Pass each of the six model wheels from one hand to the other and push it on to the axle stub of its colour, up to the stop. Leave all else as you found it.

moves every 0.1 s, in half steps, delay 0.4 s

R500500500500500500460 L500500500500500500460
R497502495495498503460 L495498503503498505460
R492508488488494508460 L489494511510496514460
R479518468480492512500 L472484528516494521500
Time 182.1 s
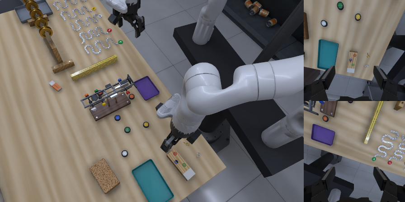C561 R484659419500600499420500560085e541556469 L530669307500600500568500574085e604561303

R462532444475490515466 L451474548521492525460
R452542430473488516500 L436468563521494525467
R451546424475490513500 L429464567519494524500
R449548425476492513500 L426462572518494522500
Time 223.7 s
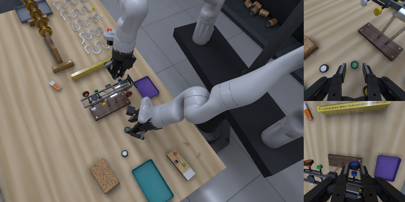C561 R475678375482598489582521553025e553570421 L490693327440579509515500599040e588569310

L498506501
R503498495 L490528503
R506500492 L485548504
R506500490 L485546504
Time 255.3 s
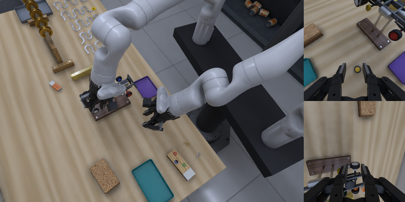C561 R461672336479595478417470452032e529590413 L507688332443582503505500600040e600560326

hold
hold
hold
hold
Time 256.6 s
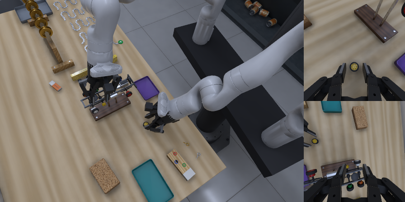C561 R464664339490593466411476461040e526584423 L507700334443582503505500600040e592565326

L502500499500500500460
L500500500
hold
hold
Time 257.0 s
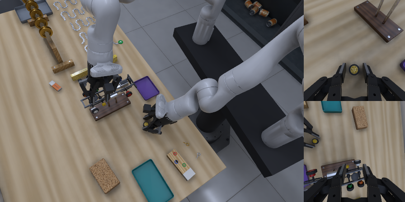C561 R464663339490593466411476461040e526584423 L506703334443582502505501600040e587568326

hold
hold
hold
hold
L502498499
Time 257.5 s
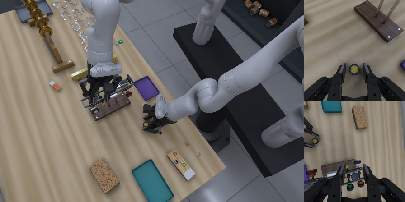C561 R464663339490593466411476461040e526584423 L506703334443582503505500600031e587568326

L506486500
R500500500498500499500 L506470500502500499500
R503498503495502495500 L501454502513498501500
R502496506491504490500 L495444503523498502500
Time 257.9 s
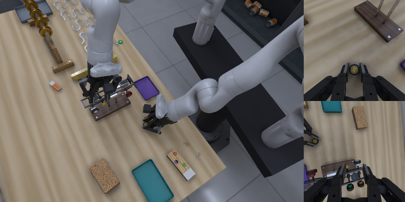C561 R464663339490593466411476461040e526584423 L506703334443582503505500600025e587568326

R507490511486506487500e493484529 L483434505530498502500
R513486524481508484500e496470547 L465428507532498502500
R519478532478508481500 L451424509533498501500
R524472541478508479500 L439424510533500501500
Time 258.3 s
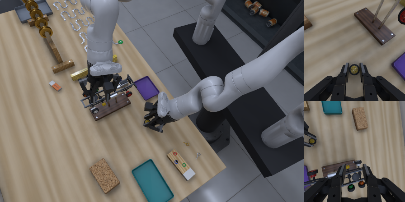C561 R464663339493592462410478463040e525583425 L506694334442581509504492600025e595563318

R530472544475508478500 L433424512534498503500e500534407
R530470544475508478500 L429426513536498505500e491540413
R529476540477508477500 L431432514536498505500e484546426
R526484528477508475500 L438440517536498503500e481550429
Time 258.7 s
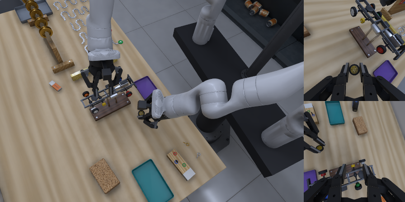C561 R467660345501587451406484471040e525577433 L499680336441577524501472596025e600563303

R521492517477508477500 L453452517534498503500e483550436
R512500505483506484500 L470468512528498503500e488542447
R507502496489504489500 L486484508519498503500
L495494503
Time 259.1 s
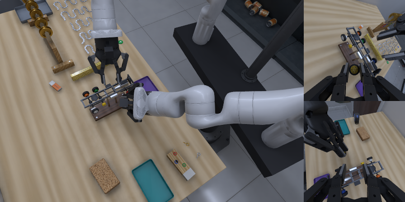C561 R474654353511576436402496479040e525570450 L484665340438567541500448586025e599570287

R498502501498500499500
hold
R500502500
R502508493
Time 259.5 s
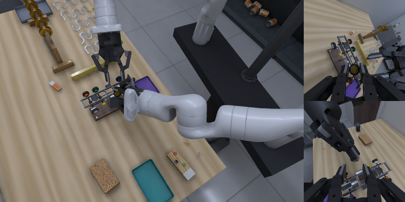C561 R477654354515567427401505484040e522570457 L478658342437558551500434575025e596578277

R506522476
R510532462
R508528469
R503516481
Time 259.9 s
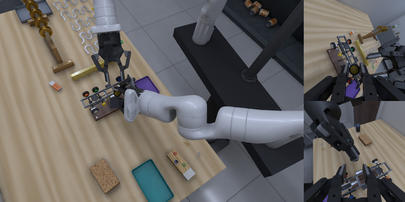C561 R476654354515566427401505483040e521570457 L478658342437558551500434575025e596579276

R504508491
hold
hold
R498498501500500500460
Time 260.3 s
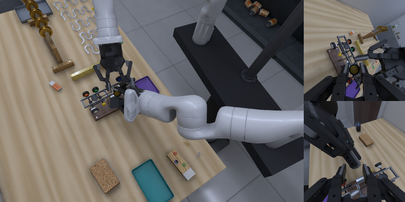C561 R478660348516566427402505483040e519573454 L478658342437558551500434575025e596579276

hold
hold
hold
hold
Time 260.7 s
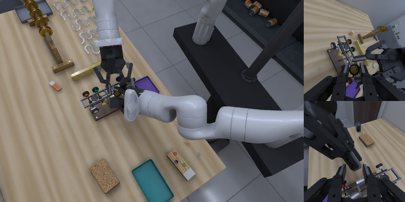C561 R478661347516566427402505483040e518573453 L478658342437558551500434575025e596579276

hold
hold
hold
hold
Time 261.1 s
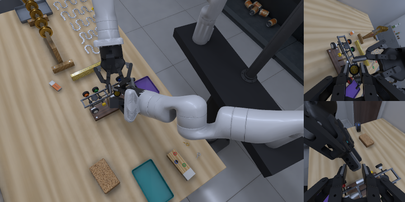C561 R478660347516566427402505483031e518573453 L478658342437558551500434575025e596579276

hold
L500500500500500500510
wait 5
L501496498
L507486488
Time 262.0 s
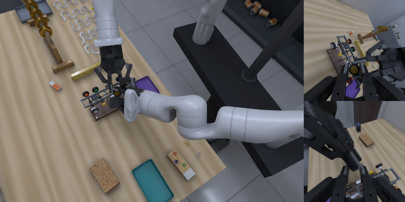C561 R478660347516566427402505483025e518573453 L478658342437558551500434575025e596579276

R499502502502500501500 L520474474496500499505
R496504507510496506500 L543468459481500497500
R494506508517492510500 L562470452468498496500
R492510502523488515500 L578480452466498497500
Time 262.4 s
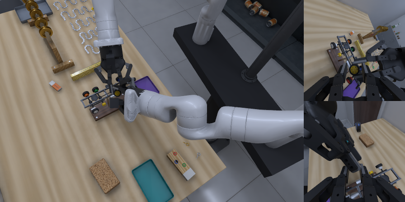C561 R478660347516566427402505483025e518573453 L478658342437558551500434575035e596579276

R490516492525488516500 L591496455467498494500
R488518487527488517500 L594504458469498494500
R487518481529488517500 L595510468467500494540
R487518475529488517500 L597518470465498495540
